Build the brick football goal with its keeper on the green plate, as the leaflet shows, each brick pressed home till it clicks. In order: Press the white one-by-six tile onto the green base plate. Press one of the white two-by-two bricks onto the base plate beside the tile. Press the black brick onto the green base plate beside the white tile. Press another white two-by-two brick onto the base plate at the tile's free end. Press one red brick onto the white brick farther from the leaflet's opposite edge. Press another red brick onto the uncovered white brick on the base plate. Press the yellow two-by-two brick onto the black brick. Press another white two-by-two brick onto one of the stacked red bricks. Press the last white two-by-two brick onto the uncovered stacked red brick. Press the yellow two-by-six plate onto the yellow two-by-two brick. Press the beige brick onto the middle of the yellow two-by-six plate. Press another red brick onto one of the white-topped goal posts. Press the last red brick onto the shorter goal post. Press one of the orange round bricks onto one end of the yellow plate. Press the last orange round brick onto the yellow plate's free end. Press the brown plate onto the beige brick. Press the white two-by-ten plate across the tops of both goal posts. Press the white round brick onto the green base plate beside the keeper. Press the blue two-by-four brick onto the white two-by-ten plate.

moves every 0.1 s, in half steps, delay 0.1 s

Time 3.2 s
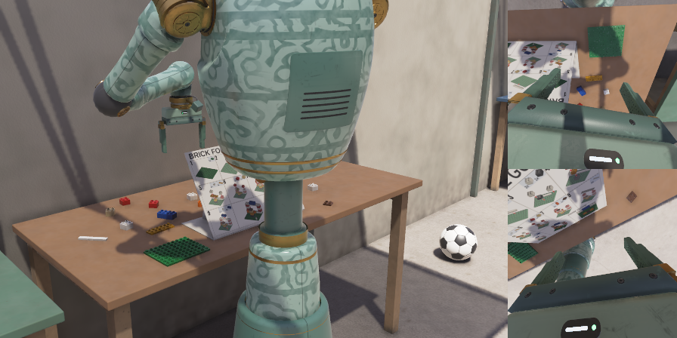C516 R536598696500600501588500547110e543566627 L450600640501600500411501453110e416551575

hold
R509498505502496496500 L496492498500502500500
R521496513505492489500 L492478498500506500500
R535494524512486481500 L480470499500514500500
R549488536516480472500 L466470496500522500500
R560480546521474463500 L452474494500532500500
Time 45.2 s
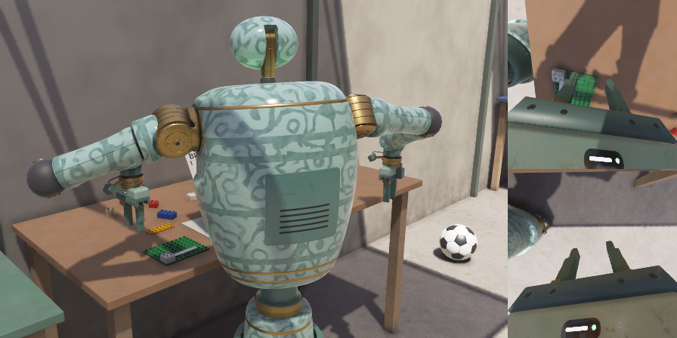C516 R625665709500600500557500582050e632581643 L415652611500600500430500571050e382593547

B506478531
B507472540
B509467548
B510462555
B512458561
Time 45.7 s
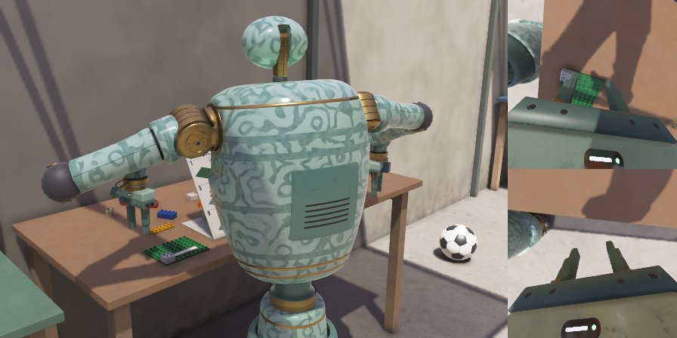C516 R616665729500600500546500589050e631581665 L420652605500600500421500562050e396593537

B514454567
B515450572
B515448576
B516447578
B517446579
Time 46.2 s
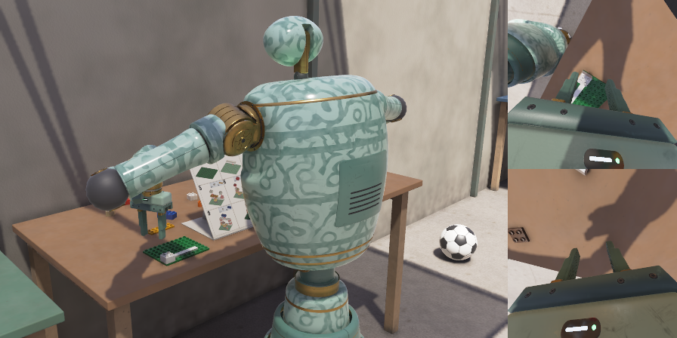C516 R586665770500600500518500598050e616581718 L435652595500600500407500536050e435593521

L499500501 B517445580
B516445579
B516447577
B515449574
B514452571
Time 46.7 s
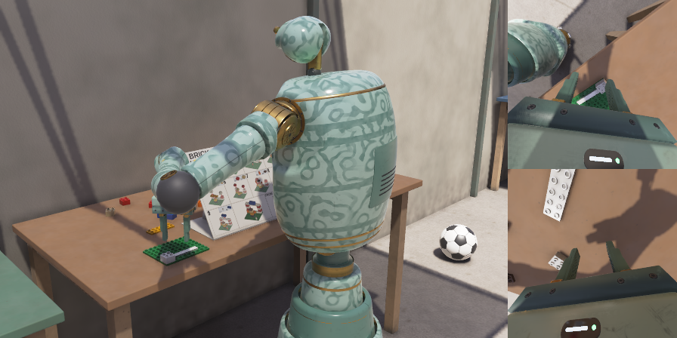C516 R544665801500600500488500599050e589581760 L452652589500600500400500507050e474593519

B513455566
B512458560
B510463553
B509468546
B507474538
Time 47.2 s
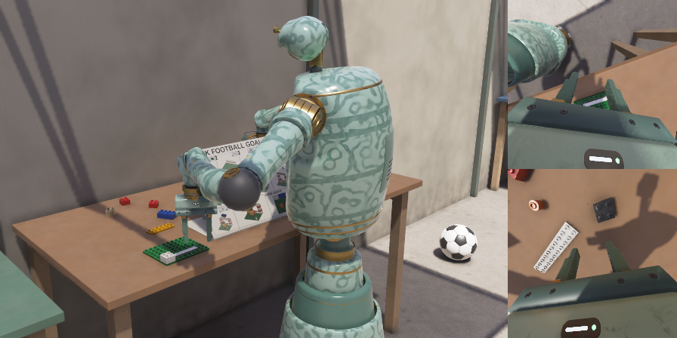C516 R509665815500600500467500594050e565581781 L464652588500600500401500485050e498593523

B505480529
B503486520
B502492511
hold
hold
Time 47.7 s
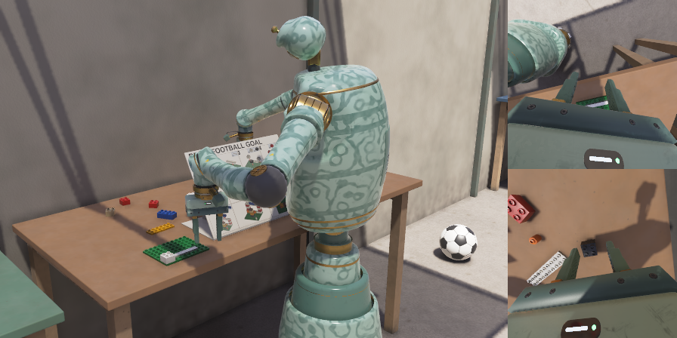C516 R491665819500600500458500591050e551581791 L470652588500600500403500475050e510593527

hold
hold
hold
R512510498500502500500
R521518494500506500500
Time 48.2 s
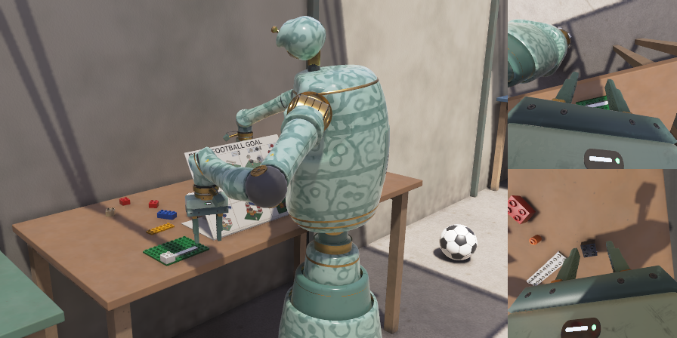C516 R491665819500600500458500591050e551581791 L470652588500600500403500475050e510593527

R523522493500506500500
R517524495500504502500
R510526498
R504528499
R502522498
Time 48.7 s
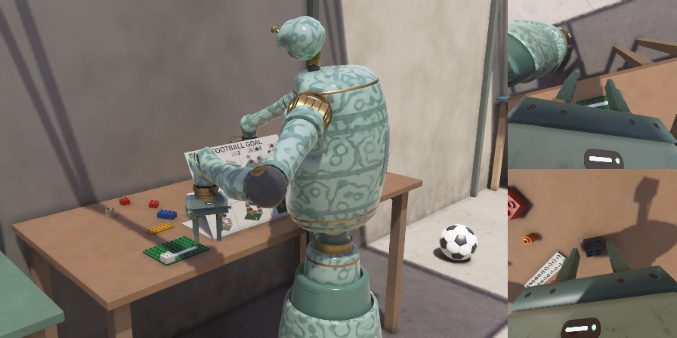C516 R496671817500600500461500592050e554582791 L470652588500600500403500475050e510593527

R502512500
R500504500
hold
hold
R500498500500500500471
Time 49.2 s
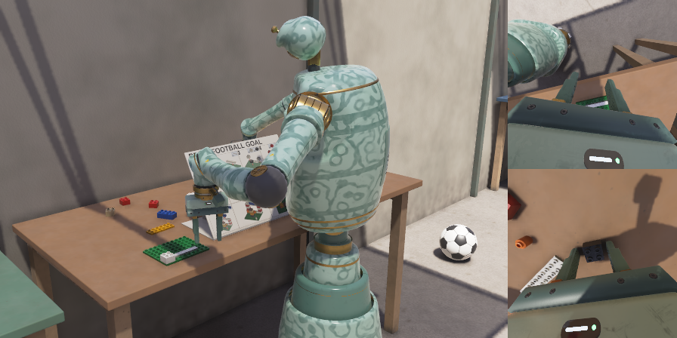C516 R496675817500600500461500592050e553583791 L470652588500600500403500475050e510593527

hold
R500500500
hold
hold
hold
R502484500
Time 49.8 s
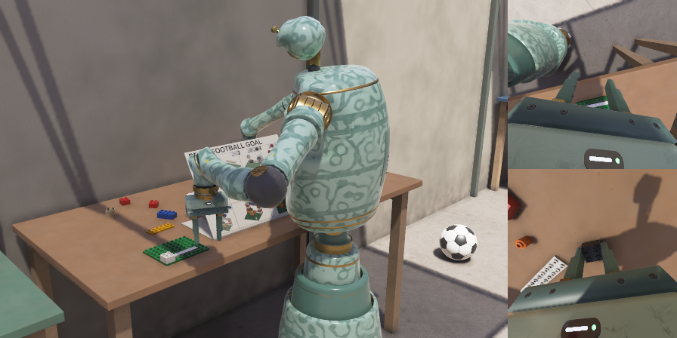C516 R496675817500600500461500592031e553583791 L470652588500600500403500475050e510593527

R502464498
R500442488
R499430476498498498500
R498418460498496498500
R497414442500496500500
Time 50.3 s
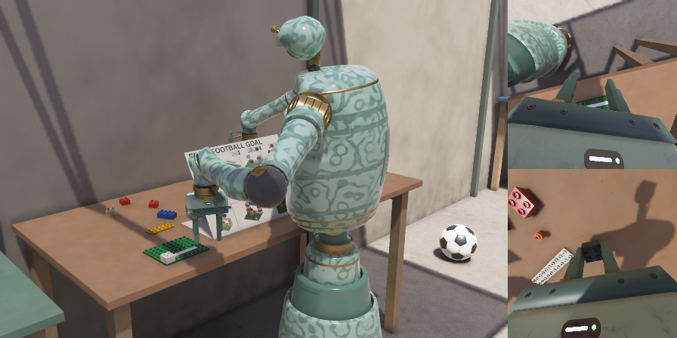C516 R496661813500600500460500592031e560576792 L470652588500600500403500475050e510593527

R494416430500494500500
R495422422498494498500
R494426418498494498500
R496430415500494498500
R495434411500494498500
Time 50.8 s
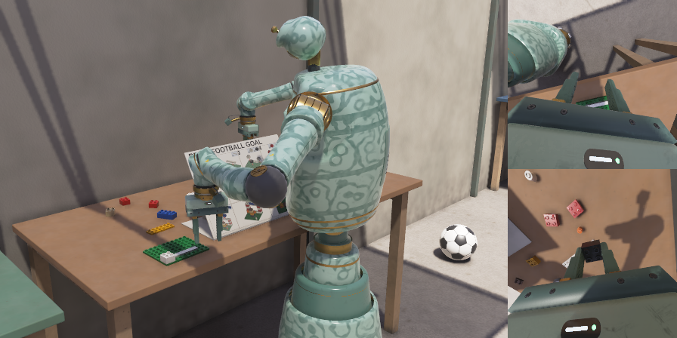C516 R494640793500600500456499590031e565570792 L470652588500600500403500475050e510593527

R492436410498492500500
R494440407498492500500
R494442407498492498500
R494444405498492498500
R493448403500492498500
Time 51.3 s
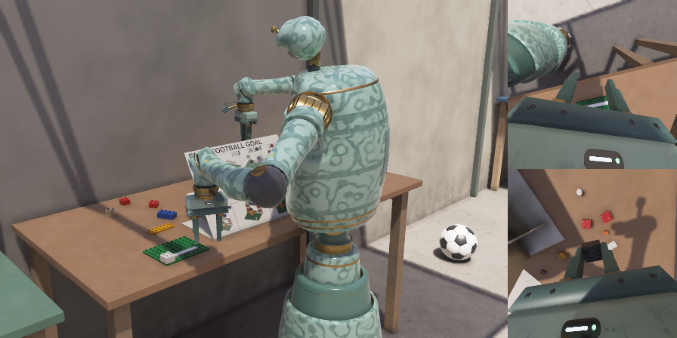C516 R493623768499600500450500586031e560571793 L470652588500600500403500475050e510593527

R493450402500492498500e438498498
R493452402498494500500
R493454402498494500500
R494456399500492498500
R494458397500492498500
